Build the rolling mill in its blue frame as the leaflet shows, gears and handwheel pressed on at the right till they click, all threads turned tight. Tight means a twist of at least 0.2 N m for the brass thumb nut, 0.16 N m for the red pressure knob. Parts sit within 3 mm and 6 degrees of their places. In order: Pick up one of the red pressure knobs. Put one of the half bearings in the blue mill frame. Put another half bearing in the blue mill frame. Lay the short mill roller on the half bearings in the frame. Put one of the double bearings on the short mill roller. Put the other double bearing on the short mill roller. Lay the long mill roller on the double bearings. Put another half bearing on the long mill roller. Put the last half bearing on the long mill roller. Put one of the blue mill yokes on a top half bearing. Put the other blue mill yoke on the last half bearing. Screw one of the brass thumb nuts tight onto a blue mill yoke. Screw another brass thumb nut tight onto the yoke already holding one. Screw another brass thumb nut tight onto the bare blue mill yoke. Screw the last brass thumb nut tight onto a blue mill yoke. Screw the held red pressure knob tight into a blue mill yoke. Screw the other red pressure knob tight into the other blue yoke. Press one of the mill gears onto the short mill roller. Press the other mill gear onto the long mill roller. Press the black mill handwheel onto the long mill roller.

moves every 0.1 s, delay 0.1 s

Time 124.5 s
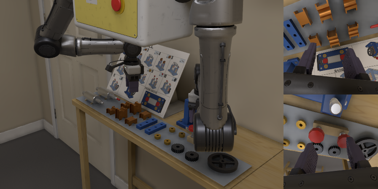C524 R553644514500600500594500465055e545606433 L490636574499600500482500598050e410580562

R492505508500493500500 L489506499499533500500
L489506500500532499500
R500500500 L490507499501532500500
L490507499502532500500
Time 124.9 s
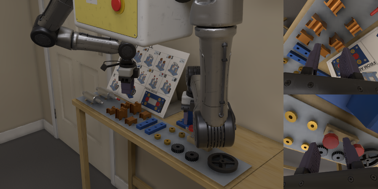C524 R548646518500600500597500478047e546606436 L485639574500600500530500595039e406572570

L489506500505532501500
L488506501507531501500e495488507
L489506501510530501500e494490504
L489507501512530500500e494491502
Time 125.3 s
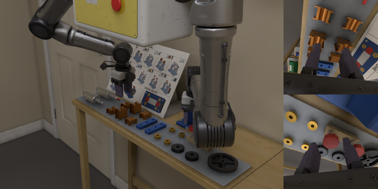C524 R548647518500600500597500478047e546606436 L481642574500600507570495571039e405566575

L489506502515529500500
L490506502517527500500
L490506502518526499500
L491506502519526499500
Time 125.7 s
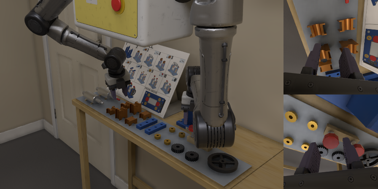C524 R548647518500600500597500477047e546606436 L476645575508595529594483528039e401562575

L490505502520526499500
L491504501520525498500
L491504501520525498500
L492505501520526498500
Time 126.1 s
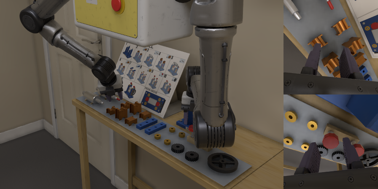C524 R548647518500600500597500477047e546606436 L472646575522585547597479491039e398560573

L492505501520526499500
L492504500520526499500
L492503499520525498500
L493503499518524498500
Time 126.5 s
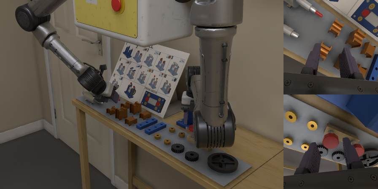C524 R548647518500600500597500477047e546606436 L469648575544569557586487450039e395558571

L494503499514519499500
L496502500510513499500
L498501500506507499500
hold
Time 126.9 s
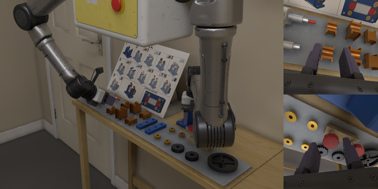C524 R548647518500600500597500477047e546606436 L466650575562555555567499425039e394558570

L501500500
hold
hold
hold
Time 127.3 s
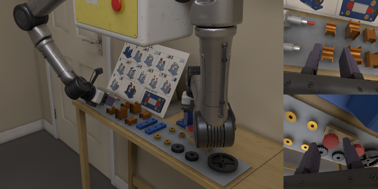C524 R548647518500600500597500477047e546606436 L466650575563554555566500425039e394558570

R500508500500499500500 L500507501
R500515499 L500515501
R500518498 L500520500
R500515499 L500520500
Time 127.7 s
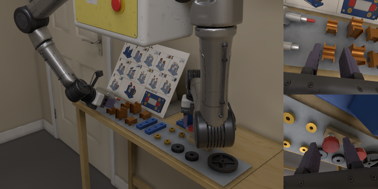C524 R548651518500600500598500478047e546606436 L466654575563554556566500425039e395560569

R500509500 L499517500
L500513500
L500507500
L500502500
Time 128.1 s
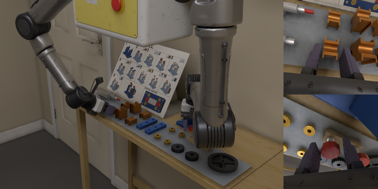C524 R548654517500600500598500478047e546606436 L466661575563554556566500425039e397566565

hold
hold
R500500500500500500460 L500500500500501500461
R500500500500500500460
R500500500500500500460
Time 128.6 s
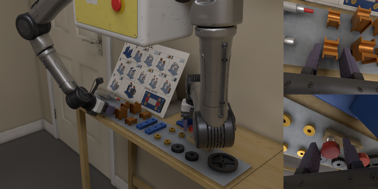C524 R548654517500600500598500478043e546606436 L466661575563554555566500424039e397566565

R500500500500500500460
R500500500500500500464
hold
R500498500 L500498500
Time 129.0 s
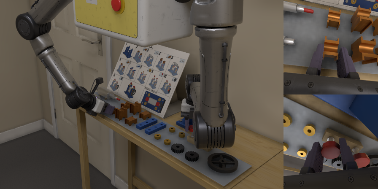C524 R548654517500600500598500478034e546606436 L466661575563554555566500424029e397566565

R500489500 L500489500
R500477500 L500476500
R502464498 L504462500
R504457495 L510455498500500500500
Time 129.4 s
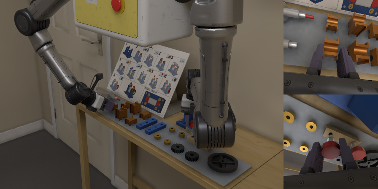C524 R548645517500600500598500478034e546606436 L466651575563555555566500425029e394559569

R511465486500501500500 L524459494
R518479478500502500500 L538468490
R521492472 L548476487
R521499472499502500500 L550479487
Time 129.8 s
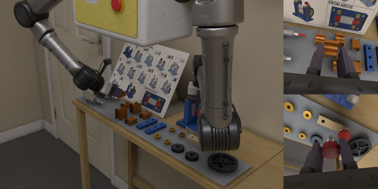C524 R555634509500600501597500477034e550605429 L480637572563555555566500425029e395558572

R520501474 L550480487e517527495
R520501475500502500500 L549480487e520529495
R521501474 L550480487e523531492
R521502474500502500500 L549481487e526533491
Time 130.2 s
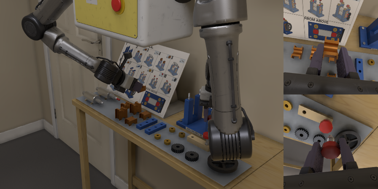C524 R562635499500600500597500474034e552604421 L499630567563555555566500425029e401567570

R520502474 L549481487e531534490
R520502474500502500500 L549480487e535534490
R520501474 L549480487500500499500e539532489
R520501474500502500500 L549480487
